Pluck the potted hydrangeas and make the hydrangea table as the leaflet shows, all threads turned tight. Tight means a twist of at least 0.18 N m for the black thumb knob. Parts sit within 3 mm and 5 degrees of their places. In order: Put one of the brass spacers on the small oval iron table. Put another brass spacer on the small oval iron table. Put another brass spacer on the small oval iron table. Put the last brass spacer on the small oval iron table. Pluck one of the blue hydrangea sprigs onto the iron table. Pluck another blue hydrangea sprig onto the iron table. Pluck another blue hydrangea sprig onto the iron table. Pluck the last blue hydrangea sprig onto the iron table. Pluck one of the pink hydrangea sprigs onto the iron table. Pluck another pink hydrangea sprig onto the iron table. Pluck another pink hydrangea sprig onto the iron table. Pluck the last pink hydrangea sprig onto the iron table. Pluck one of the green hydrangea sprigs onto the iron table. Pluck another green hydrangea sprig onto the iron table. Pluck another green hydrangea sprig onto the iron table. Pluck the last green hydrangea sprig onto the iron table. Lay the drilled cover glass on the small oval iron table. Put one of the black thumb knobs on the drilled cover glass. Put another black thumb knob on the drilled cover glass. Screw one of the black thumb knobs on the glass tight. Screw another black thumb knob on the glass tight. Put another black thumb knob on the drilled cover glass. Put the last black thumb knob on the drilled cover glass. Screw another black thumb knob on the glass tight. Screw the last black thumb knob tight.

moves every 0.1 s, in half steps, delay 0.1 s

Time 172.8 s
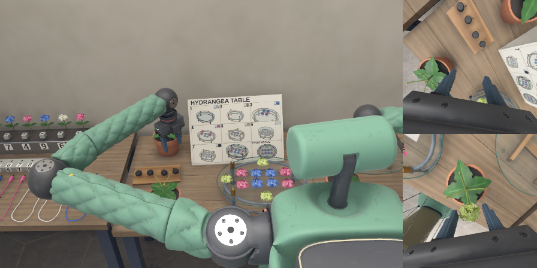C537 R627748516500600500572500569054e745693472 L456740551500600500574500568060e380684450

R502498498502500500497
hold
R502498498500500500497
hold
hold
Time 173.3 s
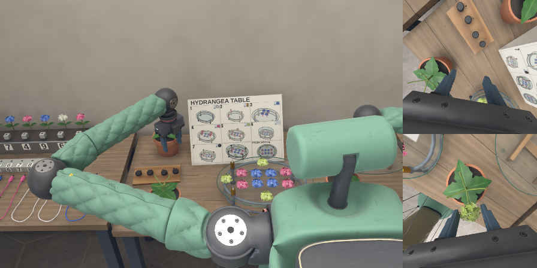C537 R627748516500600500572500569047e744693472 L456740551500600500574500568060e380684450

hold
R502490498
R502482498
R500468498
R494458501
R465460511
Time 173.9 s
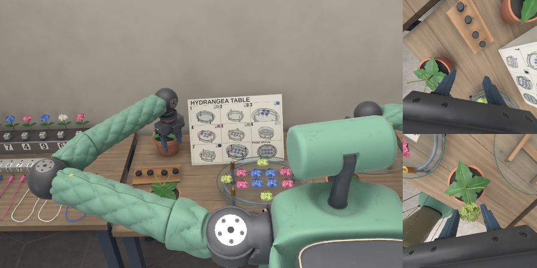C537 R626743516500600500572500569047e744692472 L456740551500600500574500568060e380684450

R435472520e449478577
R415494526500502500500e436482591
R411512527e428496593
R413524524e423504590
R413530524
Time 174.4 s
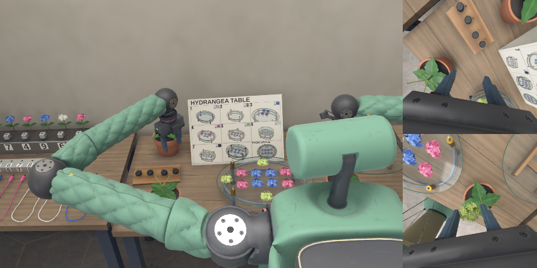C537 R607741523501600500573499569047e731687490 L456740551500600500574500568060e380684450

R415536524
R423542522500502502500
R435554520e433530557
R448564516e447530544
R473562507
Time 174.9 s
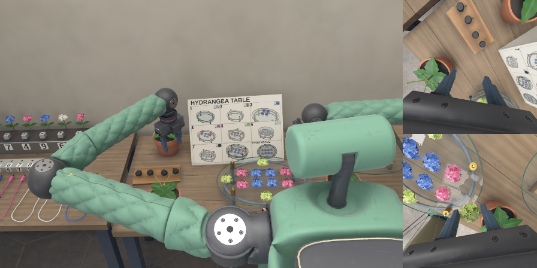C537 R585754530500600499573500568047e711691510 L456740551500600500574500568060e380684450

R494546499502502500500
R502522498
R502506498
R502498498500500502500
hold
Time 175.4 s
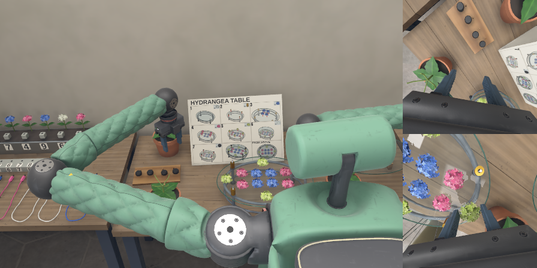C537 R583763530501600500574499567047e707696513 L456740551500600500574500568060e380684450

R502502500
R502520500
R502538498
R502538498
R502528500
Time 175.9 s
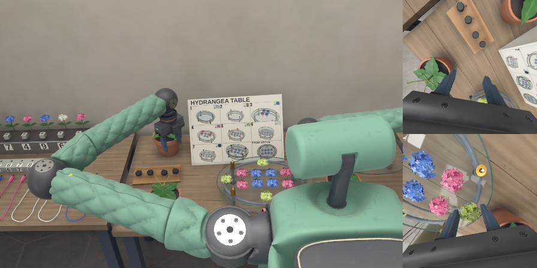C537 R583769530500600500574500567047e707699513 L456740551500600500574500568060e380684450

R502512498
R502502498
hold
R502498498
R502498498500500500509
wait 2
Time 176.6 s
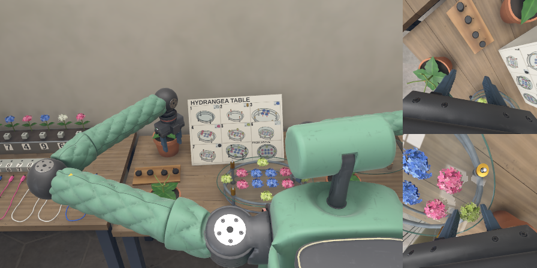C537 R583771531500600500574500567047e707702513 L456740551500600500574500568060e380684450

hold
R502492498 L506496497
R502470498 L525490502503504495500
R504446499 L550488505506506489497
R511438502500506500500 L579496508508508486500
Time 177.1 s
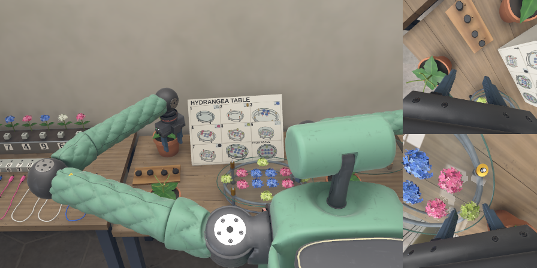C537 R583769530500600500574500567056e707701513 L458739551501600501575498567060e380684450

R518446507500514500497e509472492 L598508512508508488500
R529462515500524500500e518480487 L606516513506506491497e533484569
R541474523500534500500e527488479 L610520512504506491500
R547486524500536500497 L606518513504506491497e538496574
R549490523500536500500 L604520511506506489500e540496572
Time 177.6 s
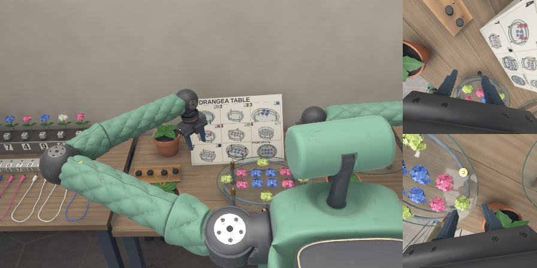C537 R589757534500600500585500553053e712693509 L483742555512599506578487561054e386682464

R549490523500536500497 L608518512508506488497e542496574
R549496523500536500500 L606522511508508488500e544504571
R549492525502536500497 L608522512508508486497e546508571
R549492523500538500500 L608520512508508486500e550510572
R547492524500538500497 L608520512508508486497e554508571
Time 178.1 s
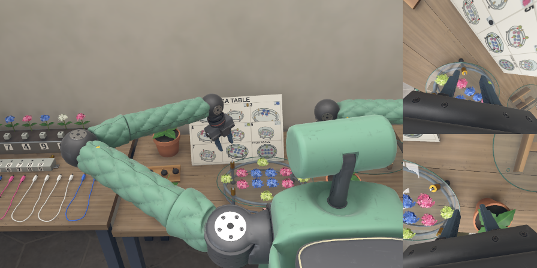C537 R602755541500600500598500522044e721692501 L512749559522597511580475555045e397681481

R549492525500538500500 L608520512508508486500
R549494523500536500497 L606522511508508488497
R547492524502536500500 L604520511508506488500e561516568
R545492524502536500500 L606520511508506486500e565518567
R547492524500536500500 L604518513508508486500e563528564
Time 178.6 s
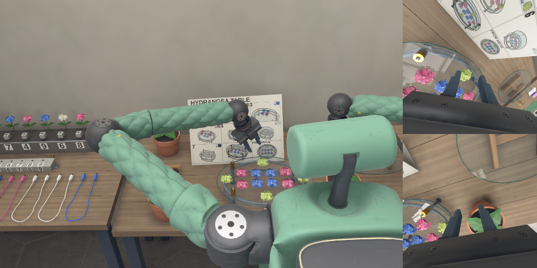C537 R615754548500600500599500486038e728692494 L542756563534593515580463547039e411683499

R547492524500538500500 L606520513508508486500e567530563
R545492524500538500500 L604520511508508486500e568528559
R545494524500536500500 L602520512508508488500e574532557
R545492524502536500500 L604518511508508488500e575532555
R547492524502536498500 L606520511508506488500e577536553
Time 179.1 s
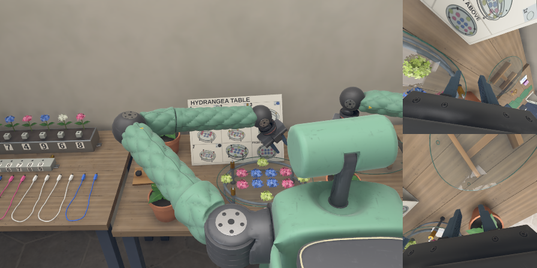C537 R628753556500600500588500452038e734692487 L571762567546587518578451538039e429689514

R545490524500538498500 L604520511508506488500e581536550
R543490525500538500500 L600522512506506489500e582534546
R543492525502536500500 L600524512506506491500
R543492523502536500500 L598526510506506489500
R543490523500536500500e500506500 L591530509508506486500e573552531
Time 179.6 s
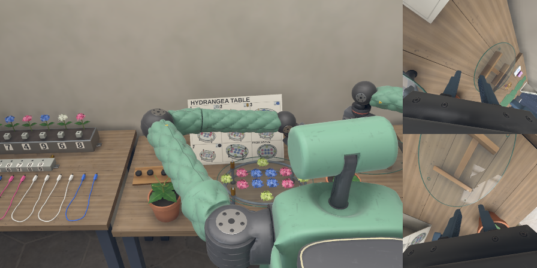C537 R641752563500600500566500425038e738693482 L600769570555581519575442530039e450697527

R545492522494536501500e500500500 L566536506510508486500
R542492521491534504500 L537534503510508486500
R538492519489532504500 L510522500
R538490519485532505500
R540492517485534505500
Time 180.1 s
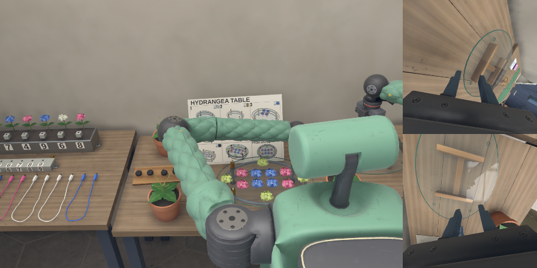C537 R653750570497600494537495407038e740693479 L616778572565573521570432522039e460708531

R540492519485534505500
R540490519485532507500
R538490519485532507500
R538492519485532505500
R539490521485534505500
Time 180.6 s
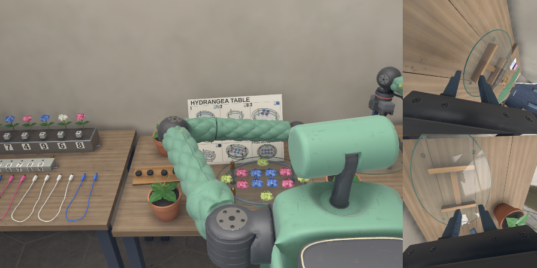C537 R665749575487597481508482402038e740694478 L616777572565573521570432522039e460708531

R539490521485534505500
R538490519485532505500e490504514
R538492519485532505500e489502516
R539492521485534505500e487504519
R537492522487532505500
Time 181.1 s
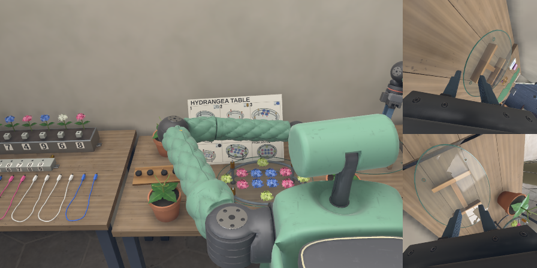C537 R676747582474593473478467408038e740694479 L616777572565573521570432522039e460707531

R537488522487532506500
R536488520485532507500
R539490521485534505500
R539490523485534505500
R539490523485532505500
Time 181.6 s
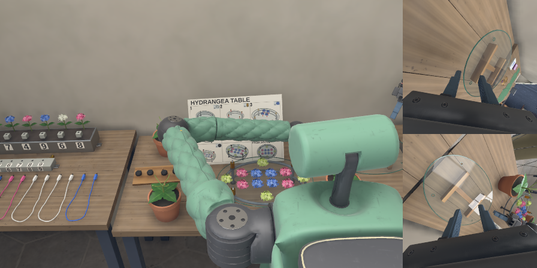C537 R687746588460587470454453425038e739695480 L616777572565573521570432522039e460708531

R539490521485532505500
R537490522487532505500
R537490522487532506500
R537492522485534507500e479504530
R532496520485534505500e480506526
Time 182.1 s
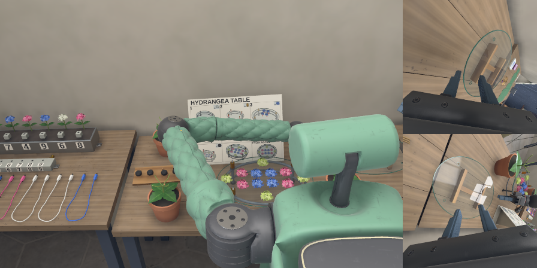C537 R698744595446580473438440450038e738697482 L616777572565573521570432522039e460708531

R528500519485532505500
R526516518487528505500
R525532516491520504500
R518560511496510501500
R509586504500504500500
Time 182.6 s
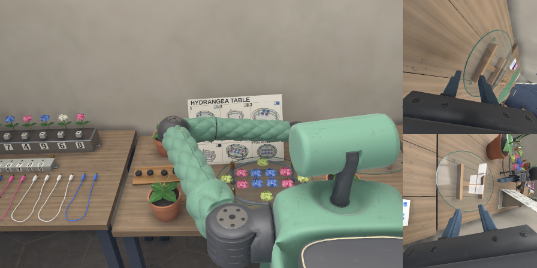C537 R707748601435573479431432477038e736699485 L616777572565573521570432522039e460707531

R502598500
R500600498
R497582496e473538529
R497556496
R500526498
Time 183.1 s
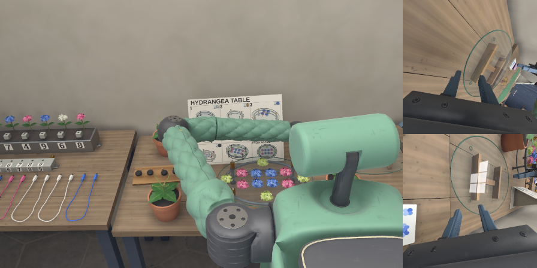C537 R708773602435573479431432478038e734709487 L616777572565573521570432522039e460708531

hold
hold
hold
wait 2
R496496499 L498498498
R494494499 L496498499
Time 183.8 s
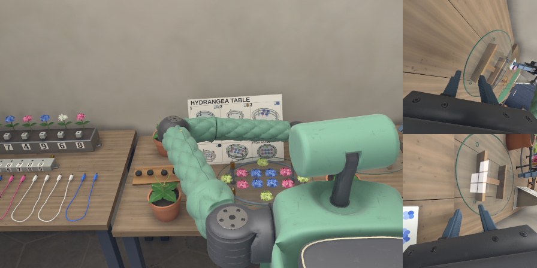C537 R709777602435573480430432478038e733711488 L616777572565573521570432522039e460708531

hold
hold
hold
R488508492 L513514502
R477522488 L525530505
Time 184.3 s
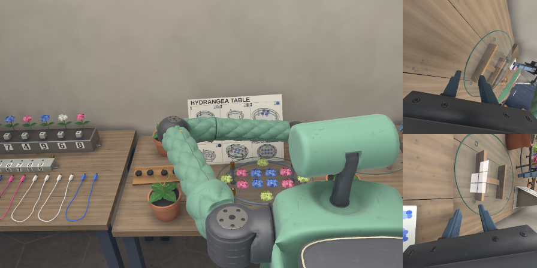C537 R708777602435573480430432478038e733710488 L615778573565573521570432522039e460708531

R473528489 L532534506
R474524491 L530530507e545526512
R476520490 L521524506e536518510
R478516490 L514516501
R480512491 L506506501
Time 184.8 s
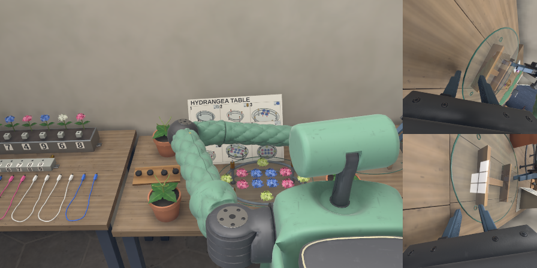C537 R701785600435573479430432478038e734713486 L623787575565573521570432522039e468713533

R482508493500500500485 L504500497500500500484
R489504496 L502496498
R493500497 L502496498
hold
L502496498500500500500
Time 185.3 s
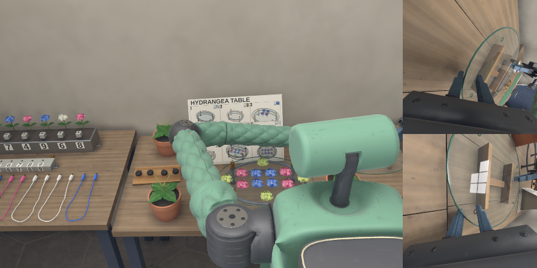C537 R699787599435573479431431478028e734715486 L624788575565573521570432522028e469714534

L502496498500500500493
R495494497500500498494 L502496498500500502504
hold
hold
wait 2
R493486497 L502486498
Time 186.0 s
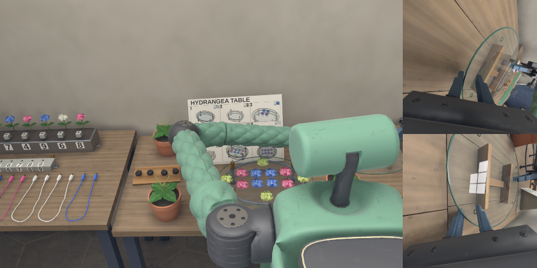C537 R699787599434572479431431478028e734715486 L624787575566572521569431522028e469715533

R493472497 L502472498
R493446497 L501448496
R493424497 L501428496e511462506
R493410497 L500412498e511452506
R491408496 L497408496e509454504
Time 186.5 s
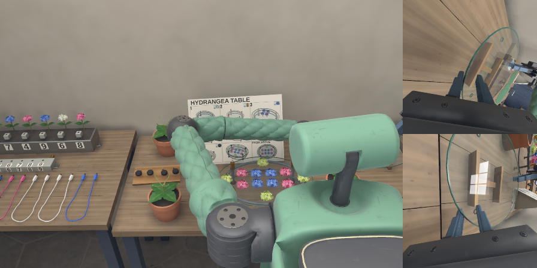C537 R699776599434572479431431478027e736711484 L624776575566572521569431522028e468709533

R485408495 L493410493e500456502
R476408490 L484410491
R465414486e499474504 L471414487e485458495
R454416482e497470505 L460416483e472460489
R440428474e498478502 L449430477e463470485
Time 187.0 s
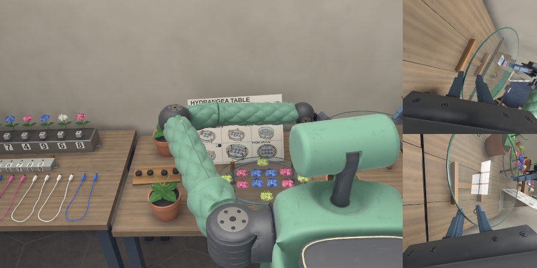C537 R694754597434572479431431478026e739702481 L619754573565573521569431522028e462696532

R432438472 L440440473e454476480
R423450470 L433452470e447480475
R421462468 L429464468e442488472
R416472465 L424476465e439496469
R412478463 L422482466e437496465
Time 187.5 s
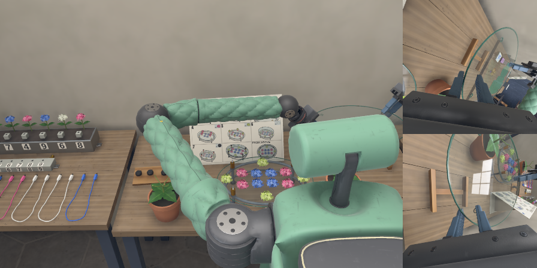C537 R676742589435573480431431478026e742697477 L601742566566572521569431522027e445689524

R411484462 L420488464e438500463
R414486463 L422488466e442502462
R414488463 L422490466e444504460
R414488463 L422492466e439504454
R414488465 L425492467e443504454
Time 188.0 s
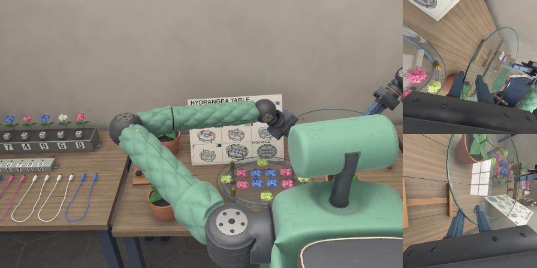C537 R654740580434573480431431478026e743696475 L579740556566572521569431521027e424688511

R414488463 L423492468e442504450
R411488462 L420492466e443504445
R414488463 L422492466e447506445
R412488463 L422492466e446506441
R414486463 L422490466
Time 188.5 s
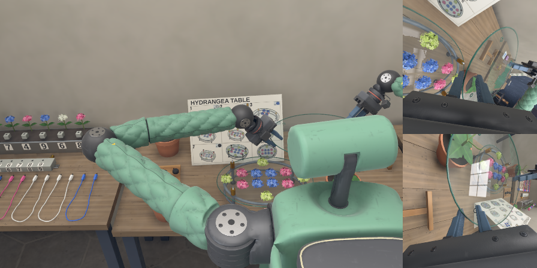C537 R633738571435573480431431478026e741695477 L558738548566572520569431521027e405690493

R413488461 L422492466
R413490461 L422494466
R412488463 L422492466
R414488463e469490540 L423492468e458504428
R413492461e467488543 L423496468e462504426
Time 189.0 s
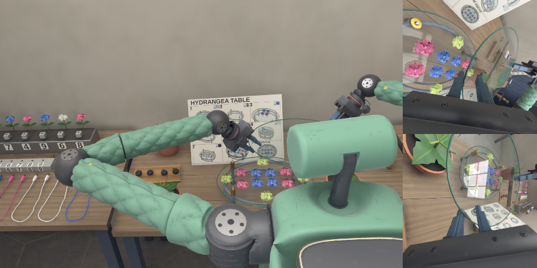C537 R611737562435573480431432478026e737694483 L536737538566572520569431521027e389693471

R413496461 L423498468
R414502463 L424504465
R416510463 L427514467
R420524464 L431526468
R429538466e461510544 L438538471
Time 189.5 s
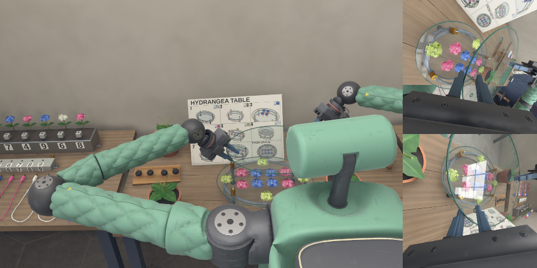C537 R589739554435573480430432478025e730692492 L514739530566572521569431521027e378697445

R446556473e468518536 L455558478
R466568482e473526529 L475570486
R484568489 L493570493
R493556493 L504558497
R497526494 L506530499
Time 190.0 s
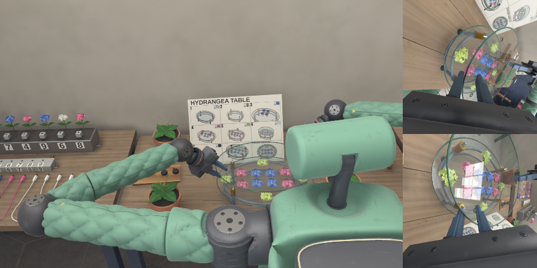C537 R580756550435573479431431478025e725698498 L505756526566572520569431521027e374702432

hold
R495496493
hold
R495498497 L506498501
R496508499 L508508501498498502500
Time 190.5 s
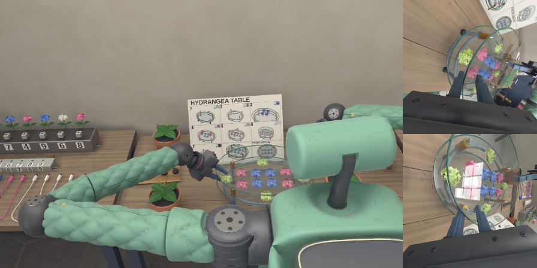C537 R580758549435573479431432478025e724700498 L504759525566572521569431521027e374703432

R496518501 L508518501
R496520499 L508520501e505500526
R495516497500500498500 L506518499498498502500e504496524
R495514495 L506514497
R497514494 L506514499
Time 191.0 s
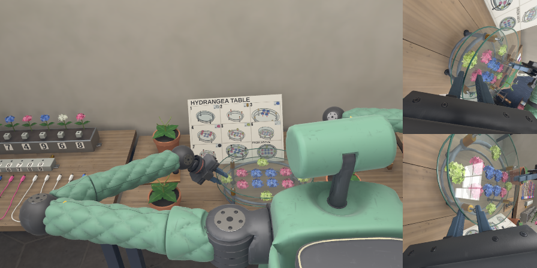C537 R580764550435573479431432477025e724702499 L505764526566572521569431522027e374703433

R497512494 L506512499
R497516494498500498508 L506512499
L506508501
R497516494499500496500 L506504501
hold
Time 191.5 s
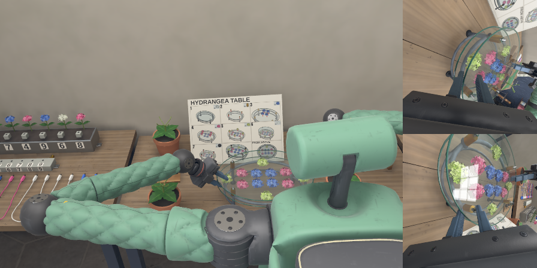C537 R580765550434572478432430478027e724704499 L505767526566572521568431522027e374703434

hold
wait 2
R495496495 L504480499
R495476495 L504460499
R497460494 L506452499
R497456492500500500507 L508454497
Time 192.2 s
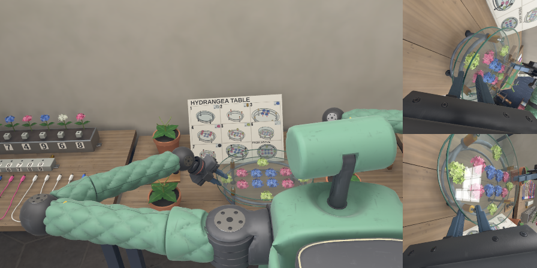C537 R580764550435573478430432478026e723702499 L505764526565573521569431523027e374703433

R497470492 L508470497
hold
hold
L506496499
hold
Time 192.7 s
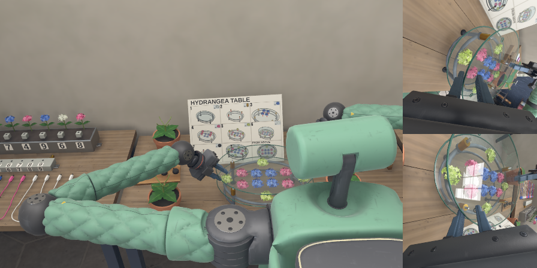C537 R580758550435573479430432478026e724700499 L505758526565573521569432523027e374702433

hold
R497504494 L508508497
R495516497e486506515 L508520497
R495522497 L506522497
R495518495498500500500 L506518499
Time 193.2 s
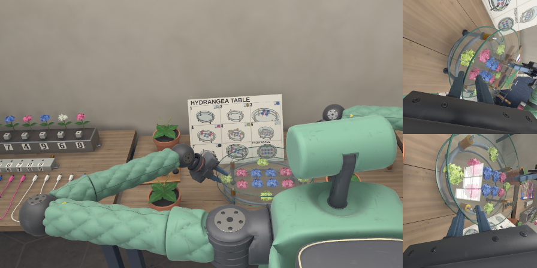C537 R580761550435573478430432477025e724700499 L505762526565573521569431523027e374703433

R497514494 L508514499
R497512496 L508512499
R495512497 L508512497
R495514495 L506514497
hold
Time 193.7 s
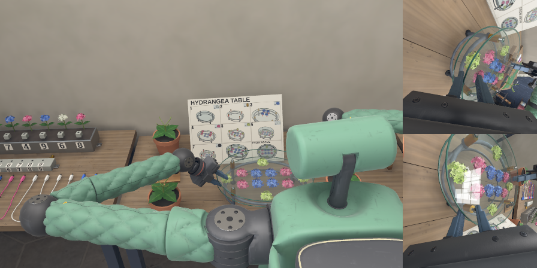C537 R580765550435572478431431478026e723703499 L505766525566572522568431523027e374704433

hold
hold
R495496495 L504480499
R495476495 L504460499
R495460495 L506452499
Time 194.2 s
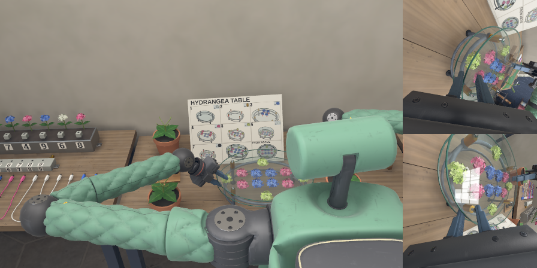C537 R580764550435573478431431478025e723703499 L505765526565573521569431523027e374704433

R497454494 L508454499
R497470492 L508470497
hold
hold
hold
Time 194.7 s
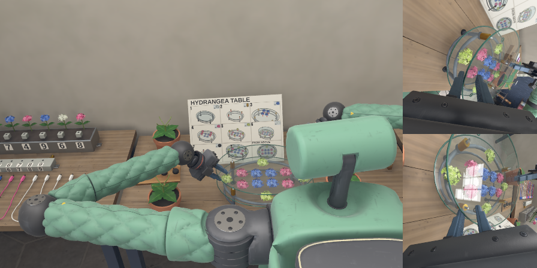C537 R580758550435573478430432478025e724700499 L505758526565573521569432523027e374702432

R495506497 L508508501498500500500
R495518497498500500500 L508518501e505498528
R495522497 L508522499498500500500
R495520497 L508518499
R495516495 L508518499
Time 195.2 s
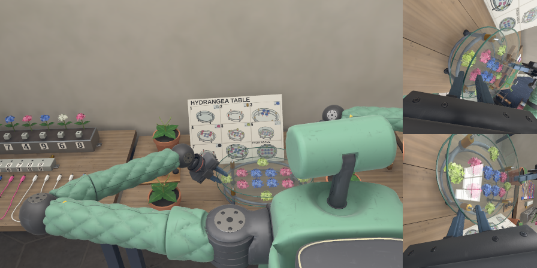C537 R580763551435573477430432478025e723702499 L505763526565573520569432524027e374702433

R495512495 L508514499
R495512495 L508512499
R495516495 L506512499
L506508501
L506504501
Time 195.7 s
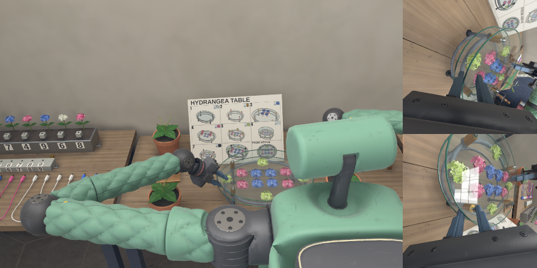C537 R580765551434572478432430478026e723704499 L505767526566572521568431524027e374703434

R495516495 L506500499498500502500
hold
hold
R495496495e484484515 L506480499
R495478495e488478512 L506460499
R495462495 L506452499
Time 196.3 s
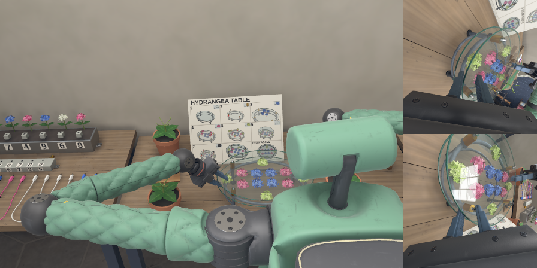C537 R580765551434572477431431479025e723703500 L505766526566573520569431524027e374703434

R497454492 L508454499
R497468492 L508470497
hold
hold
hold
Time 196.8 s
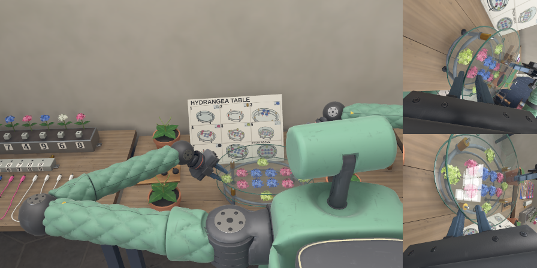C537 R580758551435573478430432478025e723700499 L505758526565573520569432524027e374702433

R495508495498500498500 L508508499498500500500
R495520495496500499500 L508518497496500501500
R495522495 L506522499
R495520495 L508520499
R495516495 L508516499
